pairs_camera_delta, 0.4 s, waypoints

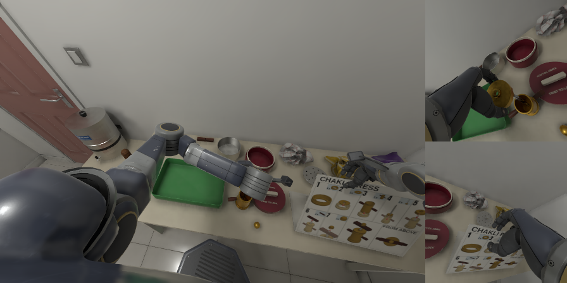R 457 128 482, 0 66 75, 53 -63 56, 36, tips 15 21 124, 24 72 125, 6 72 125, -10 40 66, -21 39 59. L 131 157 594, -1 66 75, -5 75 -66, 67, tips 15 -4 125, 24 -86 126, 6 -86 125, -10 -43 56, -22 -42 51. Base. Head 20 49. Camera 760, 0 -66 -75

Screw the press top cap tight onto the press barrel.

R: position x=+0 y=+0 z=+0 thumb thumb_x=+0 thumb_y=+1 thumb_z=+0 index index_x=+0 index_y=+0 index_z=+0 middle middle_x=+0 middle_y=+0 middle_z=+0 ring ring_x=+0 ring_y=+0 ring_z=+0 little little_x=+0 little_y=+0 little_z=+0 | L: position x=+24 y=+14 z=+1 rotation rx=+0.0 ry=+2.2 rz=+2.2 grip=-15 thumb thumb_x=+1 thumb_y=-22 thumb_z=-1 index index_x=-1 index_y=+10 index_z=+0 middle middle_x=+0 middle_y=+12 middle_z=-2 ring ring_x=+0 ring_y=+0 ring_z=+0 little little_x=+0 little_y=+0 little_z=+0
